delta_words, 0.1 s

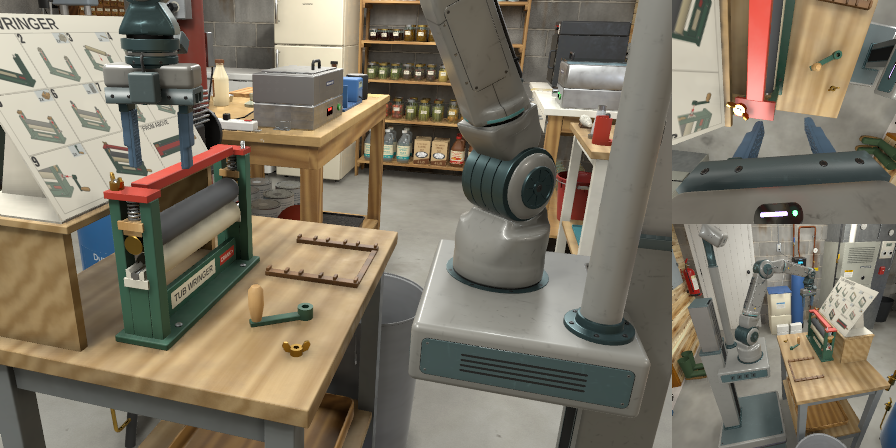R -229 173 727, 0 100 0, 100 0 -3, 58. Base. Camera 461, 1 34 94, 100 -2 0

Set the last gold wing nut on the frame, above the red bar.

R right 65 down 26 near 17 ccw 3 B500500500
